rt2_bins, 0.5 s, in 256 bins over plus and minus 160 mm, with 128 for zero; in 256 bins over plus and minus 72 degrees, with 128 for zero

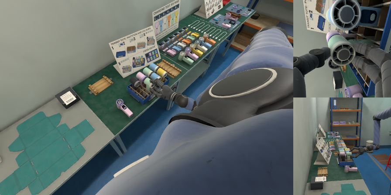R 566 -494 931, 97 8 -25, -25 -2 -97, 42, tips 0 -33 176, 15 32 178, -15 31 178. Base. Camera 108 -56 1720, 43 -35 -83, -64 -77 0

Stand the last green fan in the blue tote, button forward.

0 128 128 128 128 128 128 163 128 114 131 128 139 130 128 139 130 128 128 128
